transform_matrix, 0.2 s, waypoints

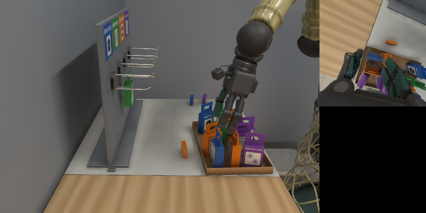R 839 -36 169, 21 -14 -97, -53 -85 1, 62. Camera 1418 489 522, -52 -76 -38, -83 56 -1
matrix: 0.821 -0.531 0.210 0.839 -0.512 -0.847 -0.144 -0.036 0.254 0.010 -0.967 0.169; gripper: 0.062

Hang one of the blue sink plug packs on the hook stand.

matrix: 0.823 -0.524 0.220 0.836 -0.505 -0.852 -0.140 -0.039 0.261 0.005 -0.965 0.157
